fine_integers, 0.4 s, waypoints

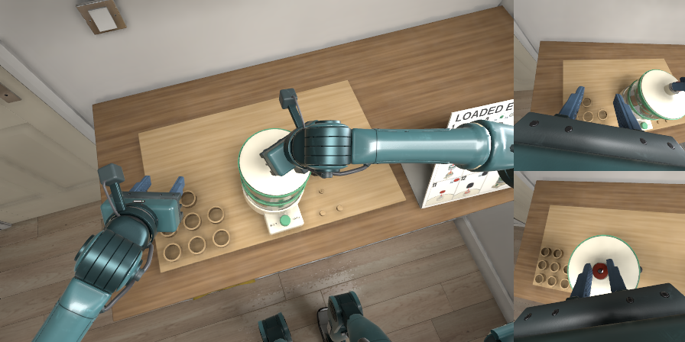R 538 33 1127, 47 18 -87, 34 -94 -1, 27. L 517 263 1157, 69 -22 -69, -31 -95 0, 54. Base. Camera 293 134 1682, 35 -8 -93, -28 -96 -2
53788,3277,112699,-29012,-5128,-7727,2686,51693,26305,115729,27519,-4374,11740,5368,0,0,0

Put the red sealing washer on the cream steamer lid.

53788,3277,111499,-29020,-5074,-7796,0,51761,26357,115783,27518,-4377,11741,5368,27,-27,-2
